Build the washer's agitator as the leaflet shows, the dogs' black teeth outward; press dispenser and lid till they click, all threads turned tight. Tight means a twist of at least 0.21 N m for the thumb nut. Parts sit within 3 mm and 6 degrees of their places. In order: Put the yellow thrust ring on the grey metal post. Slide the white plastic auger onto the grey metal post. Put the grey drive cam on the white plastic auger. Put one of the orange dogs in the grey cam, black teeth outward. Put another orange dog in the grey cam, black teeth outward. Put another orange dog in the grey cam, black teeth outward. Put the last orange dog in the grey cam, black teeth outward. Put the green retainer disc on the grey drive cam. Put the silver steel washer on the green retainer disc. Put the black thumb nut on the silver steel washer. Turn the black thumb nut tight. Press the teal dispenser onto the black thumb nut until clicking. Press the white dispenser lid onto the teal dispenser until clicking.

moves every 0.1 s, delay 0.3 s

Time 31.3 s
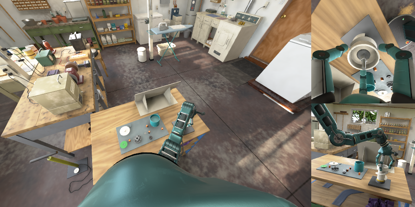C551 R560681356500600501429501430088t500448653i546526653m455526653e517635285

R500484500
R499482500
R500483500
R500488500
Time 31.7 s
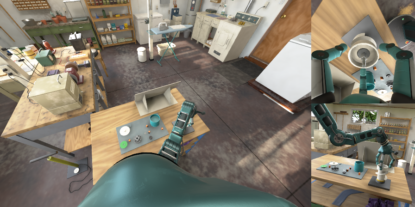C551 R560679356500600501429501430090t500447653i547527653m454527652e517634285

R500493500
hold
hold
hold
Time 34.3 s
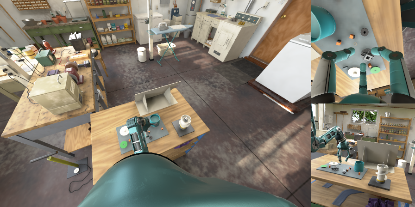C551 R474688332499600497447497415048t500468652i528516652m472516652e489647259

R491505496
R496502498
R499501500500500500500
hold
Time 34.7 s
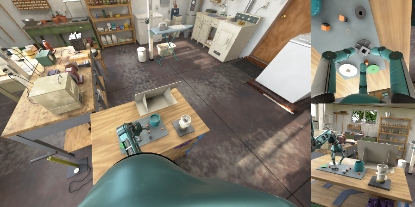C551 R463695328500600500452500413048t500468652i528516652m472516652e487647256

hold
hold
hold
R500509500
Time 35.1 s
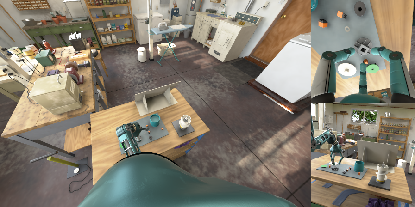C551 R461696327500600500452500412048t500468652i528516652m472516652e487647256

R500518499
R500523499
R500521500
R500515500
R500507500
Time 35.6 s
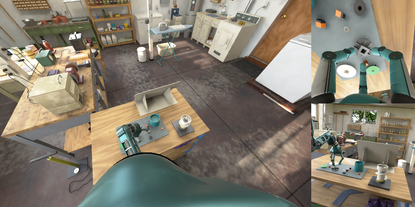C551 R461699327500600500452500412048t500468652i528516652m472516652e487647256

R500502500
hold
R500500500
hold
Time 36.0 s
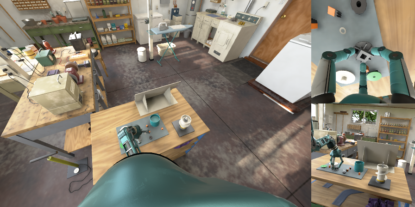C551 R461705327500600500452500412048t500468652i528516652m472516652e487647256

Rt500503500i498499500m502499500
Rt500505500i496498500m504498500
Rt500505500
Rt500505500i496498500m504498500
Rt500505500i496498500m504498500
Rt500505500i496498500m504498500
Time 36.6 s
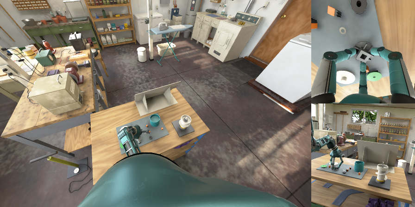C551 R461705327500600500452500412042t500471652i526515652m474515652e487647256

Rt500505500i496498500m504497500
Rt500501500i499500500m501499500
Rt500505498i494497498m506496497
Rt500509496i489494495m512493494
Rt500512495i486492493m515492493
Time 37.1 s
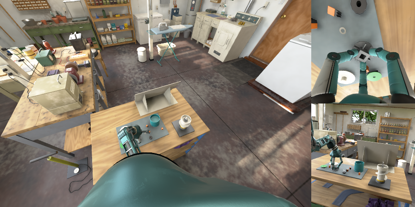C551 R461705327500600500452500412034t500477653i523513653m478513653e487647256

Rt500511495
hold
hold
R501489501
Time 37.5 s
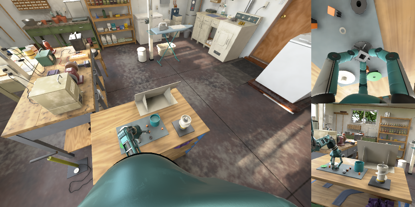C551 R461705327500600500452500412031t500477653i521512652m479512652e487647256

R505478505500501500500
R518469516500505500500
R531465526499508500500
R543463532499510500500
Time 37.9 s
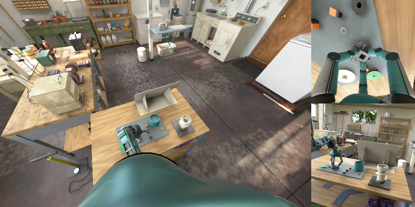C551 R462703328500600500452500412031t500477652i521512652m479512652e487647256

R551464532500511500500
R557466530500512500500
R559467527500512500500
R561469523500511500500
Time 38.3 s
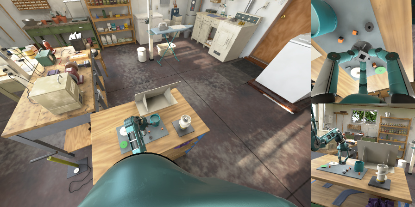C551 R475689338499600499442499418031t500477652i521512652m479512652e487646262

R563471520500511499500
R565473517500512499500
R567475515500513499500
R568479511500513499500
